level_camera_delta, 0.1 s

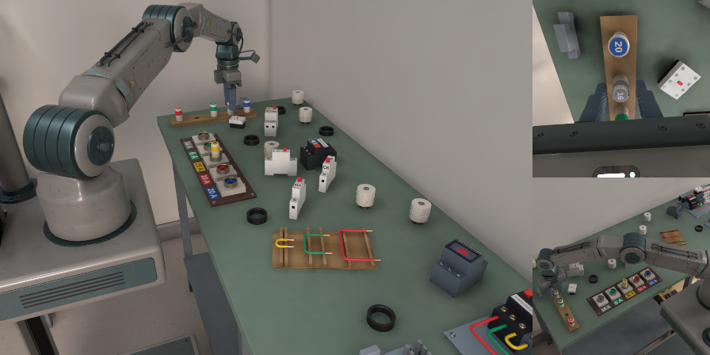R -119 530 1331, 0 100 0, 36 0 -93, 38. Base. Camera 1378, 0 52 85, 100 0 0

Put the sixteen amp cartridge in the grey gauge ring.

R500499500500500500462 B500500500
